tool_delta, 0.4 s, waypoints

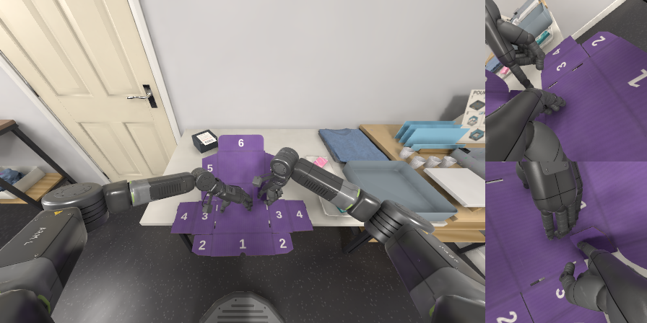R 128 558 338, 29 83 -47, -44 56 71, 0, tips 32 78 95, 25 143 98, 5 40 64, -10 38 59, -22 37 54. L -27 613 363, 3 100 1, -99 3 -10, 96, tips 15 12 123, 21 -106 124, 4 -107 125, -13 -107 122, -28 -104 102. Base. Head 0 41. Camera 1409, 0 68 73, 100 0 0

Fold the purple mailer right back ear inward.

R486494502497495491500t500500500i504503494m500500500r500499501l500500500 L501502507497501500500t501500501i500500500m497498500r500500500l500500500 B500500500
